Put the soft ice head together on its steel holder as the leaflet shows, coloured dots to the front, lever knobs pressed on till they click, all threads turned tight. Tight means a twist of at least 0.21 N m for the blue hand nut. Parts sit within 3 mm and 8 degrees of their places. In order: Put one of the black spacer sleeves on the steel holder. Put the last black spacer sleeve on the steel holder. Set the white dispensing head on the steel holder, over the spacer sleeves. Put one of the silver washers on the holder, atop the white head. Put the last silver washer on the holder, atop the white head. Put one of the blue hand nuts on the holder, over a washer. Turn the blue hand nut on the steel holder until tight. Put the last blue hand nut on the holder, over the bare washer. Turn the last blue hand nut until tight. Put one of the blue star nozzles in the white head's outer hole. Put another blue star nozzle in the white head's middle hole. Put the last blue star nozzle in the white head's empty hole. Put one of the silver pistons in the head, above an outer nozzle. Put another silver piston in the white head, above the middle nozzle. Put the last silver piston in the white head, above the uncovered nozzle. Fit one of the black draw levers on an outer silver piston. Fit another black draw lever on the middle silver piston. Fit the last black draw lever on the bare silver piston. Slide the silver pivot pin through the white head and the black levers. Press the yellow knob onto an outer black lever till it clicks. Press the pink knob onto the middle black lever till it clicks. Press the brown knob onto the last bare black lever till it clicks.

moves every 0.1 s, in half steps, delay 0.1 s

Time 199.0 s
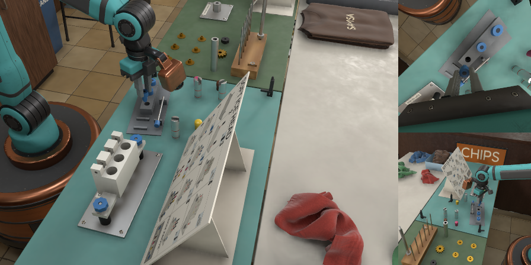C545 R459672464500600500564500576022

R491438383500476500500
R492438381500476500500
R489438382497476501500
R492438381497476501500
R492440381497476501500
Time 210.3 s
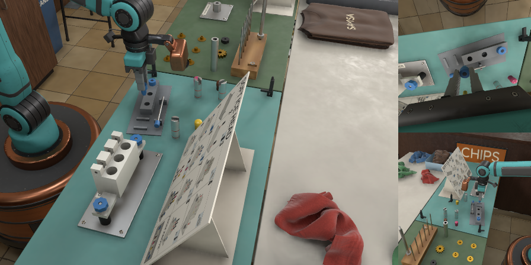C545 R458665462501600501517499598022

R487446366497506501500
R487446366
R487444366497504501500
R487444368497506501500
R487446368
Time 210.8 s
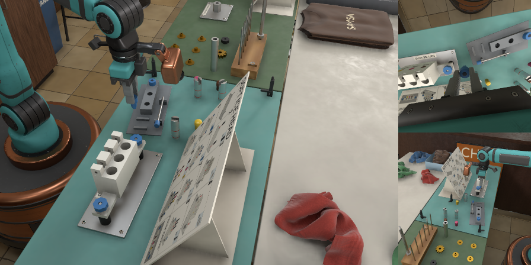C545 R456654434500600500521500598022

R485454366498506499500
R486464364498506499500
R486480364498506499500
R487498373497506501500
R490526400
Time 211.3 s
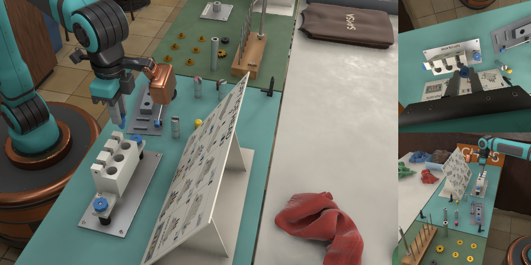C545 R453646405501600500525500597022

R493548434
R496552468
R497544488
R499526497
hold
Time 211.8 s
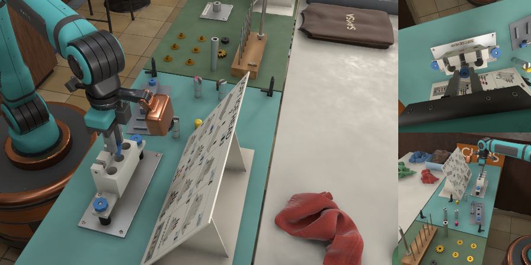C545 R451655393500600499527501596022

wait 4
R498496504
hold
hold
R498498504
R498504504
R500508504497502501500
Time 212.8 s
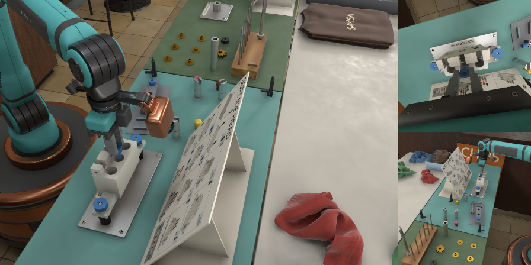C545 R451656393500600499527501596022

R500510504
R498510504
R498510504500500500500
R497510501
R499510502
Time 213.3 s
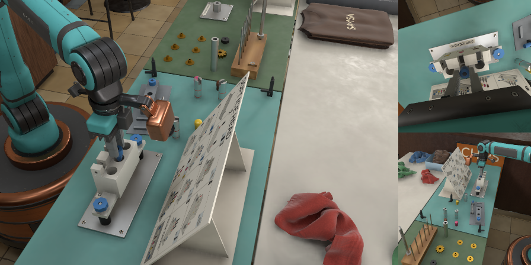C545 R452659394500600498527502596022

R499510502
R499510502
R499510502
R499508502
R498506504
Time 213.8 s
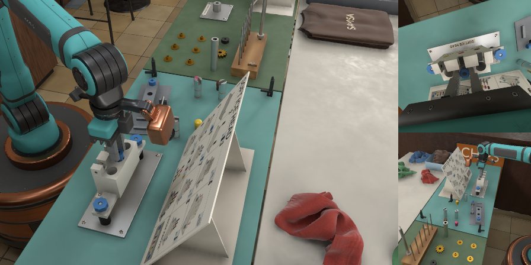C545 R452662394500600498527502596022

R498506504
R498506504
R499506502
R499504502
R499502502
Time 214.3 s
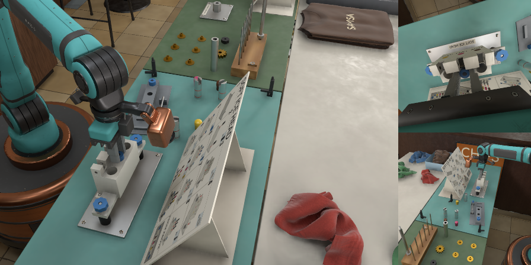C545 R452664394500600498527502596022

hold
hold
hold
R498498504500500500510
R498498504500500500508
hold
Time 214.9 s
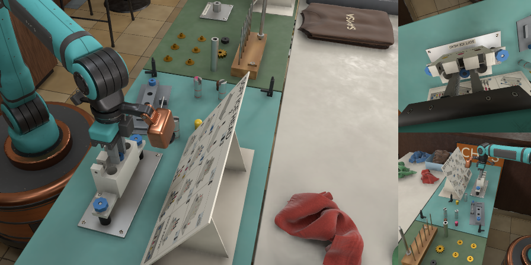C545 R452664394500600498527502596032

hold
hold
hold
R499476502
R499454508
R501438529
